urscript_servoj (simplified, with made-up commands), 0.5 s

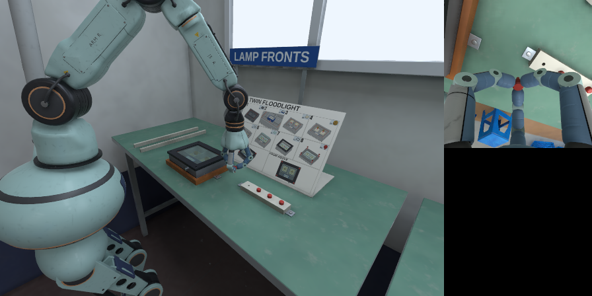R joints 29 34 109 6 31 52, 404 -235 76, 1 -1 -100, 7 -100 1, 11, tips 0 -13 132, 12 6 132, -13 7 132. Torso joints 291. Base. Camera -19 -722 450, 55 73 -41, 80 -61 -1
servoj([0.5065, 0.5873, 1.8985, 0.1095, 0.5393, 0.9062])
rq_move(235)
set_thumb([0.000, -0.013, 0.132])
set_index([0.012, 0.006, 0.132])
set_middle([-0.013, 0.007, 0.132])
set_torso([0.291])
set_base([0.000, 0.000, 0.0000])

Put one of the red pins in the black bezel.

servoj([0.3855, 0.3727, 2.2433, 0.1161, 0.4124, 1.0165])
rq_move(255)
set_thumb([0.000, -0.011, 0.131])
set_index([0.008, 0.004, 0.130])
set_middle([-0.009, 0.005, 0.130])
